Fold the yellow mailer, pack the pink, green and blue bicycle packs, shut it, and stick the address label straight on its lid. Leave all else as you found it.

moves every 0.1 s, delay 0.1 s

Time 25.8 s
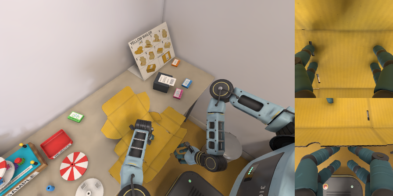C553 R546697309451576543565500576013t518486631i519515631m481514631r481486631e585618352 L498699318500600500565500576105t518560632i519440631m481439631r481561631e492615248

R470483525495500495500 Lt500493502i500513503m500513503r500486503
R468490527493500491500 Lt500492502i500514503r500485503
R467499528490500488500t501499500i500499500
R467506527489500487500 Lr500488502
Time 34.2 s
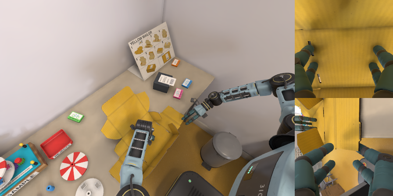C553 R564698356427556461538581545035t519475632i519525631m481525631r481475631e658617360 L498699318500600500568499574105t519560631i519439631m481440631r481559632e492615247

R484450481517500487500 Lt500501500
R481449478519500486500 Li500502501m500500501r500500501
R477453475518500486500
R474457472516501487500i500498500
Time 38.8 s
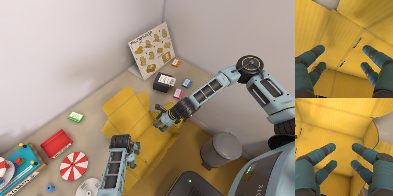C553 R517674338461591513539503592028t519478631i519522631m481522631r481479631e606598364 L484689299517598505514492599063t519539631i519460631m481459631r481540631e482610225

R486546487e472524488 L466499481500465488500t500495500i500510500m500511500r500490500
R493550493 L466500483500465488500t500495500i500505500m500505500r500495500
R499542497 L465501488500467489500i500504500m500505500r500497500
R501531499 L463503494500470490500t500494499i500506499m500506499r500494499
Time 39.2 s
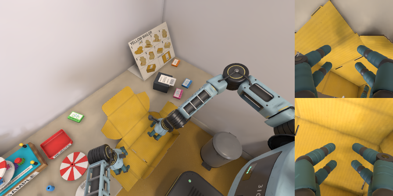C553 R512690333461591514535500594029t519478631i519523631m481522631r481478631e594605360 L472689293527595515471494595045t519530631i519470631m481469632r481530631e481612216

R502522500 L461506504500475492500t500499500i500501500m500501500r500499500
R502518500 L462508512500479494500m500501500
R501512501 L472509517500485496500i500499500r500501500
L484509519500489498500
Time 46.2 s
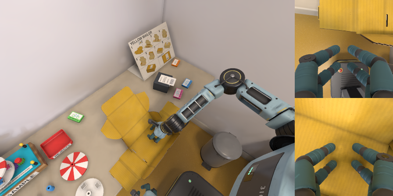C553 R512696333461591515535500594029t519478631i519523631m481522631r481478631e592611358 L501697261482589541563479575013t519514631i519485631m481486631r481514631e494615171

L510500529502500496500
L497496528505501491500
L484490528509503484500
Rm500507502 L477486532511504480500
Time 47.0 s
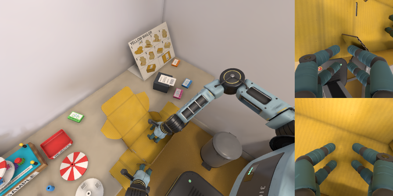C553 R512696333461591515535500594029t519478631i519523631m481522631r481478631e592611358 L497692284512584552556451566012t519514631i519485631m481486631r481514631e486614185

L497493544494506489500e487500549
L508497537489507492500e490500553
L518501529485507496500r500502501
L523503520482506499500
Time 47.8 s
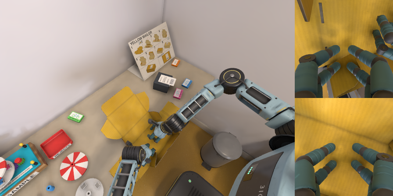C553 R512696333461591515535500594029t519478631i519523631m481522631r481478631e592611358 L504691302527593525560463571013t519515631i519485631m481486631r481513631e481611218

Rr500490502 L488498495511498498500
L479496490517496497500
L474496486520494499500
L478496487516494500500
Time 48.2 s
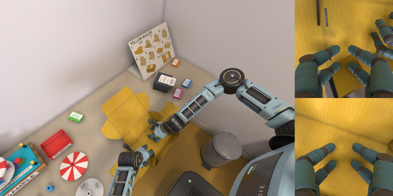C553 R512696333461591514534500594029t519478631i519523631m481522631r481477631e592611358 L501691301528590533558457569013t519515631i519485631m481486631r481516632e481612212

L487498492
Rm500509502 Lr500499500
L499500501501500500500
hold
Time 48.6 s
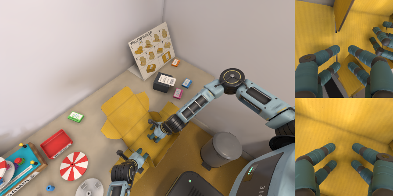C553 R512696333461591515535500594029t519478631i519523631m481522631r481478631e592611358 L495689298526584547554447565013t519515631i519485631m481486631r481515632e482614202

hold
L501501496500500501500t500501500i500499500m500498500r500501500
L503501477500498505500t500511500i500489500m500489500r500511500
Rr500489503 L505502455501496508500
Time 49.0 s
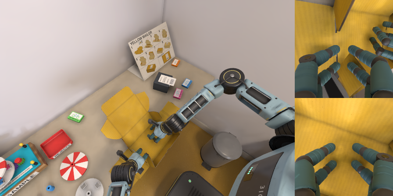C553 R512696333461591514534500594029t519478631i519523631m481522631r481478631e592611358 L495690297526584547555447565015t519516631i519485631m481485631r481515631e482614202

L504502441504494507500t500508500
L500503439509494504500
Rm500509503 L493505443516494498500
L487506448521495493500
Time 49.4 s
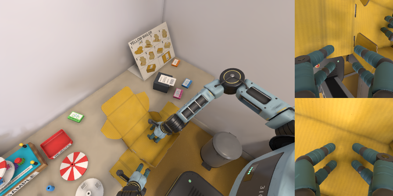C553 R512696333461591514534500594029t519478631i519523631m481523631r481478631e592611358 L495690281517583553555448565034t519525631i519475631m481475631r481525632e487612182

Rr500488503 L480507453521495489500
L475507459520496488500
L476509468517498489500
Rr500487502 L481513477515499491500
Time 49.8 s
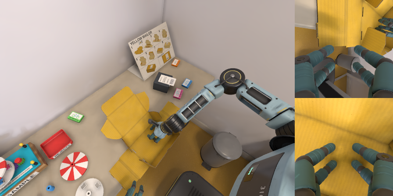C553 R512696333461591514534500594029t519478631i519523631m481522631r481478631e592611358 L488693262523564573542426552035t519526631i519475631m481475631r481525631e498612165

L488519489511500493500
L496524500507500496500
L503521511503500498500
L510513520
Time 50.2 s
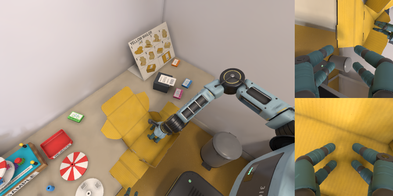C553 R512696333461591515535500594029t519478631i519523631m481522631r481478631e592611358 L485699258528552581536416542035t519526631i519474631m481475631r481525631e497615167

L513498524497500501500
Rr500487502 L513483522494500504500
Rm500510502 L512470518490500508500
L512461516488500511500
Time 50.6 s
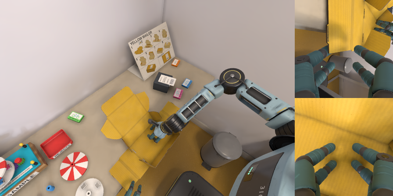C553 R512696333461591515535500594029t519478631i519523631m481522631r481478631e592611358 L489698265527556578537419545035t519526631i519474631m481475631r481525631e495616170

L512456517486500512500
L515454520484500513500
L517455524483500514500i500502500
Rr500486503 L520458529484499514500
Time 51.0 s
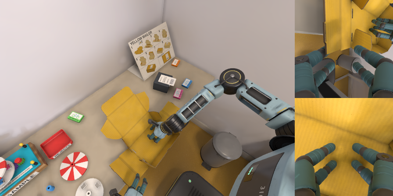C553 R512696333461591515535500594029t519478631i519523631m481522631r481478631e592611358 L494683271518572567549434557037t519526631i519472631m481475631r481525631e497611166

Re500505500 L523463534486499512500e474485534
L527469537490499509500i500504499e471482544
L530475540494499505500e472482552
L533482541i500504499e476484554
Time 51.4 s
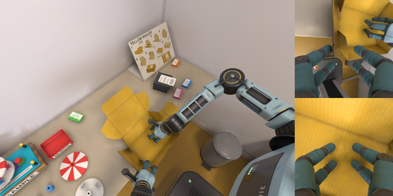C553 R512696333461591515535500594029t519478631i519523631m481522631r481478631e592611358 L502671282506583555556451567037t519526631i519473631m481475631r481525631e490607176

L527489534i500504499
L507499508500500500500
Rr500485503 L486508482
L472515464i500503500
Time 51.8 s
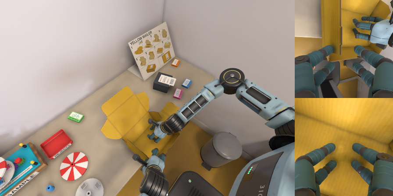C553 R512696333461591514534500594029t519478631i519523631m481522631r481478631e592611358 L509668290505584554557453568034t519526631i519475631m481475631r481525631e484603191

Rm500511503r500486502 L469520461501500499500i500502500
L472524465502500499500
L475523470
L478513473500500500500i500499500
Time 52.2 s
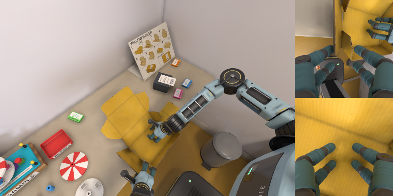C553 R512696333461591514534500594029t519478631i519523631m481522631r481477631e593611358 L499673279506583555556452567033t519526631i519477631m481475631r481525631e490607175

L479501475498500501500i500498501
L481489477496500502500
L481482483495500503500i500498500
L481482499493502502500
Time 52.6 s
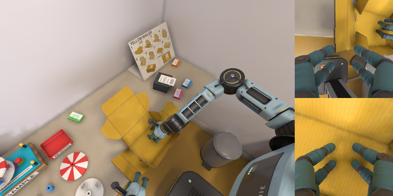C553 R512696333461591514534500594029t519478631i519523631m481522631r481477631e592611358 L492675269506584554557452567034t519526631i519475631m481475631r481525631e497609167

L480485518491503501500
Rr500488502 L477487540487505500500e461480558
L475488555485507499500e458473576
L474488563484508499500
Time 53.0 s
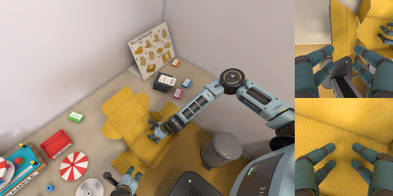C553 R512696333461591515534500594029t519478631i519523631m481523631r481476631e592611358 L483669275506590543560462570035t519526631i519474631m481475631r481525631e491606174

Rr500489502 L475489564484508499500
Rr500490502 L479492560485507499500
Rm500511502 L485500556485508499500
L492512556484510499500
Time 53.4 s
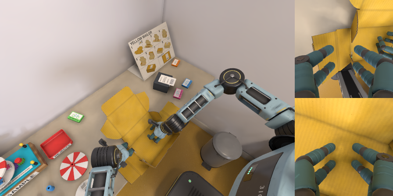C553 R512696333461591515534500594029t519478631i519523631m481522631r481476631e592611358 L476666294511596526566473570035t519526631i519474631m481475631r481525631e482599205

Rr500491503 L498520553484511499500
L502517537489508499500
hold
Rr500492502
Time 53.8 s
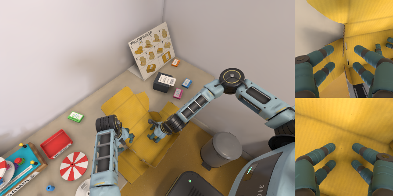C553 R512696333461591514534501594029t519478631i519523631m481523631r481476632e593611358 L475671312515599506574485566035t519526631i519474631m481475631r481525631e485602235

L499501500500500501500
R501509501m500510502
Rr500492502
hold
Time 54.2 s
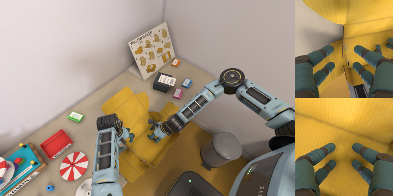C553 R512696333461591514534500594029t519478631i519523631m481523631r481476632e593611359 L475672312515599505574485565035t519526631i519474631m481475631r481525631e486602237

Rt500492500i500508500m500518501r500484501 L500503500t500495500i500505500m500505500r500494500
Rt500491500i500509500m500521500r500481500 L501511501
Rm500522500r500480500 L503519501499500499500t500495500m500505500r500494500
Rm500521500r500481500 L504524502t500495500i500505500m500505500r500494500
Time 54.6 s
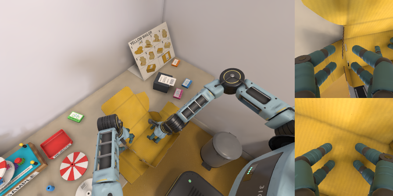C553 R512696333461591514534500594043t519470631i519529631m481528631r481473631e593611359 L475674312515599505574485565027t519521631i519478631m481479631r481521631e486603237

Rm500518500r500483500 L504526502499500499500t500495500i500504500m500505500r500494500
L503526503499500499500t500495500i500504500m500505500r500494500
Rm500512501r500487501 L503523502t500495500i500504500m500505500r500494500
Rm500510501 L502515501t500495500i500504500m500505500r500494500
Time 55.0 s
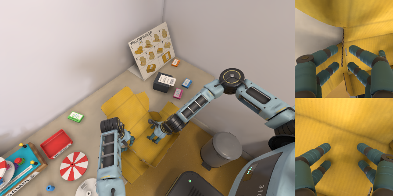C553 R512696333461591514534500594046t519469631i519531631m481537630r481466630e593611359 L476683313516599504574485566017t519515631i519483631m481484631r481514631e487607239

Rm500508501r500490501 Lt500495500i500504500m500505500r500494500
Rm500506501r500492501 Lt500495500i500504500m500505500r500494500
Rm500504502r500494501 Lt500495500i500504500m500505500r500494499
Rm500502502r500495502 Lt500495500i500504500m500505500
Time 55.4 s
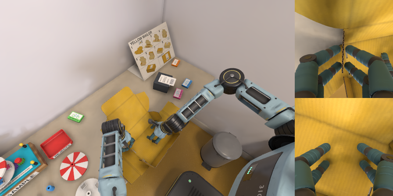C553 R512696333461591514534500594047t519469631i519531631m481539631r481463631e593611359 L476685313516599504574485566006t519509631i519487631m481489631r481508632e488609240

Rm500501502r500496502 L501500500501500502500t500496500i500504500m500501500r500499500
Rm500499502r500498502 L505501498504498508500t500500499i500504500
Rm500498501r500499501 L510501495507496514500t500500499i500502500e492480481
Rm500497501r500500501 L513501493509495518500t500492497i500509496m500513495r500489495e492476477
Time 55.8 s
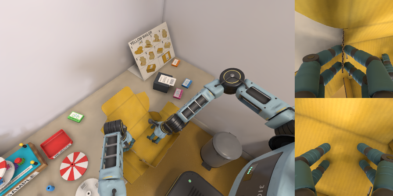C553 R512696333461591514534500594047t519469631i519531631m481538632r481463632e593611359 L477685313511599506574488566001t519507631i519490631m481490632r481507632e487608239

Rm500495501r500501501 L514502493510494518500t500483492i500521488m500525487r500476486
Rm500494500r500502500 L514503493510494518500t500477486i500531479m500534477r500467476
Rm500493500r500503500 L514504493511494518500
Rm500492500r500505500 L514505493511494518500t500479487r500469477
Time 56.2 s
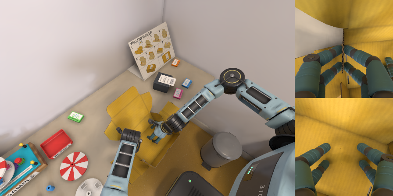C553 R512696333461591514534500594047t519469631i519531631m481538632r481463632e593611358 L481686311490598517572495570000t519505630i519492630m481492631r481505631e484601232

Rm500490500r500506500 L514506493511493517500m500533477r500469478e499497495
Rm500489500r500507500 L513506494511493517500e498509497
R502503500m500488500r500509500 L512507494512492517500e498513499
R504487500m500487499r500510500 L512508495513492517500
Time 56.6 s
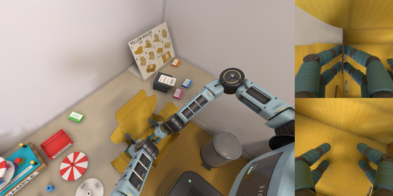C553 R512696333461591514534500594047t519469631i519531631m481537632r481463632e593611358 L485688308466589530566500575000t519505630i519492630m481492631r481505631e484599230

R509470500499503499500m500487499r500510500 L511507496512493515500
R517457501498506497500m500495499r500505499e515472508 L508505497508495510500
R525456501497510494500m500503500r500499500e517471508
R529461504496512492500m500506500r500497500 L501501499
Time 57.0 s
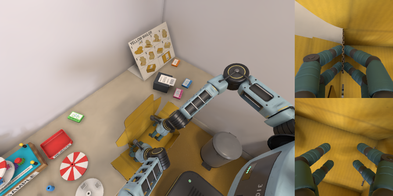C553 R516687334463592515538501592047t519469631i519531631m481525631r481472631e596606360 L488690307450578538561500580000t519505630i519492630m481492631r481505631e484603231

R530468508496514491500r500497500
R528477514495514489500
R526485520493515488500
R524492525492515487500
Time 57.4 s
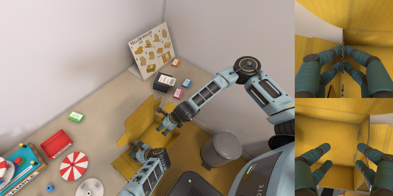C553 R525677336473595515551501586047t519469631i519531631m481531631r481469631e602599363 L488690307450578538560500580000t519505630i519492630m481492631r481505631e484604232

R520496525493513488500
R513498517495509492500
hold
hold
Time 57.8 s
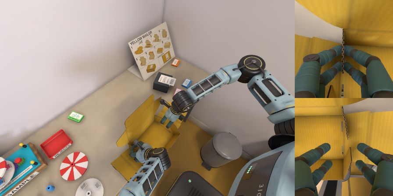C553 R532675344488599509564501577047t519469631i519531631m481531631r481469631e607598364 L488690307450578538560500580000t519505630i519492630m481492631r481505631e484604232

R501500499
hold
hold
hold
R501500500
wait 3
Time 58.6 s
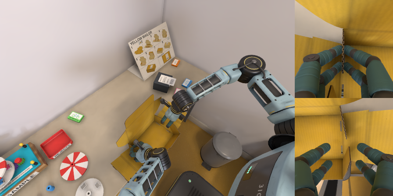C553 R533675344489599509565500576047t519469631i519531631m481531631r481469631e608598365 L488690307450578538560500580000t519505630i519492630m481492631r481505631e484604232

R500506500t500503500i500498500m500498500r500503500
R499513501t500505500i500495500m500495500r500505500
R499518501t500505500r500505500
R498519501500499500500t500506500i500495500m500495500r500506500
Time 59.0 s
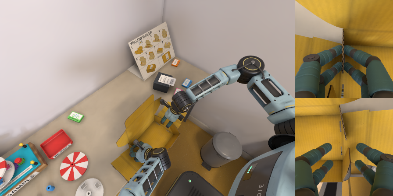C553 R533678345490599508565500576041t519472631i519529631m481529631r481472631e607599365 L488690307450578538560500580000t519505630i519492630m481492631r481505631e484604232

R498518502t500506500i500495500m500495500r500506500
R498519501t500506500i500495500m500495500r500506500 Lt500480488i500530479r500469477
R499519501t500506500i500495500m500495500r500506500
R499518501t500506500i500495500m500495500r500506500
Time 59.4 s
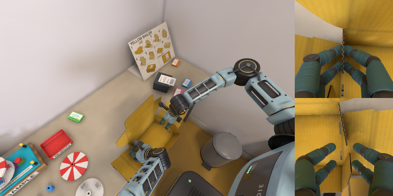C553 R532684345490599508564500577030t519478631i519524631m481524631r481478631e605603364 L488690307450578538560500580000t519505630i519492630m481492631r481505631e484604232

R499512501t500506500i500495500m500495500r500506500
R500506500t500506500i500495500m500495500r500506500
Rt500506500i500495500m500495500r500506500
Rt500506500i500495500m500495500r500506500
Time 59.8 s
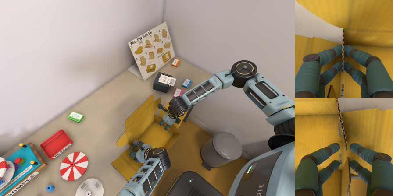C553 R531689346490599508564500577017t519486631i519518631m481518631r481484631e604605364 L488690307450578538560500580000t519505630i519492630m481492631r481505631e484604232

Rt500506500i500495500m500495500r500506500
Rt500506500i500495500m500495500r500506500
Rt500505500i500495500m500495500r500506500
Ri500495500m500495500
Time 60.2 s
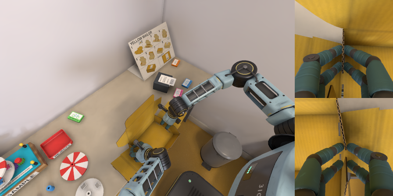C553 R532689346490599508564500577002t519494632i519512631m481512631r481492631e604605364 L488690307450578538560500580000t519505630i519492630m481492631r481505631e484604232

Ri500499500m500495500
R500500499501500501500t500506497i500492497m500493497r500508496
R499501498505500506500t500515492i500479489m500481490r500520488
R498503497509500511500t500521487i500469480m500471481r500531479
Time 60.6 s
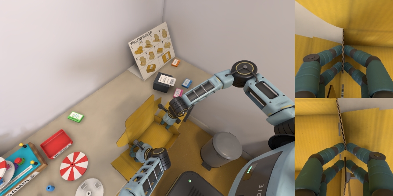C553 R531689346489599509564500577000t519496631i519511632m481510631r481494631e604605364 L488690307449577538560500580000t519505630i519492630m481492631r481505631e484604232

R497503496512500515500t500522486i500467478m500469479r500532477e503497501
R498504495513500516500
R498505494513500517500
R498505494513500517500r500530478
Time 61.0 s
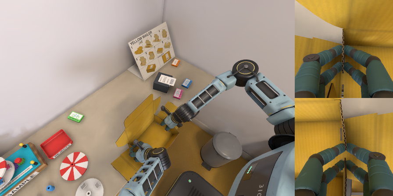C553 R530690345473593523564500577000t518497630i519510631m481509631r481496630e606604364 L488689307449578538560500580000t519505630i519492630m481492631r481505631e484604232

R498506494513499517500
R498507495513499517500
R498509495511500515500
R499510496509500511500
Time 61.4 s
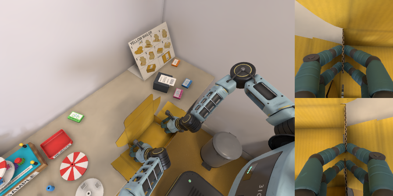C553 R529691344456582537564500577000t518497630i519510631m481509631r481496630e606608365 L488690307450578538560500580000t519505630i519492630m481492631r481505631e484604232

R500509497505500507500
hold
hold
Lt500481489
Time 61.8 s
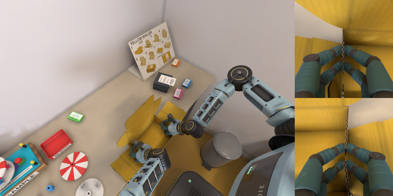C553 R528692343449575542564500577000t519497630i519510631m481509631r481496630e605612364 L488690307449577538560500580000t519505630i519492630m481492631r481505631e484604232

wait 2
R500504501 L498499502500501500500
R498503503500501499500 L496499504
R495502505500502499500 L492500508500502500500
R492502508500503500500e492497497 L489500510500503500500
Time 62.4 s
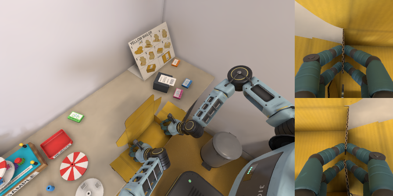C553 R528692344449575542564500577000t519497630i519510631m481509631r481496630e605612364 L487690308450577538561500579000t519505630i519492630m481492631r481505631e484604232

R489503509500503500500e492499497 L487500512500503500500
R489503509500503500500t500520488m500469479 L487500512500503500500
R492504507 L490500509
R496505504 L494500505
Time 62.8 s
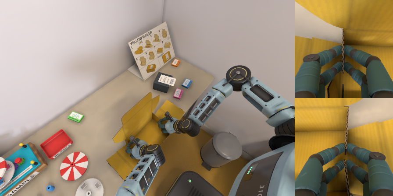C553 R524692347451575544567500574000t519497630i519510631m481509631r481496630e603611363 L483690312451578540563500577000t519505630i519492630m481492631r481505631e484604233

R499506502 L498500502
hold
hold
Lt500485492i500524485m500526484r500475484
Lt500495498i500509496m500510496r500491496
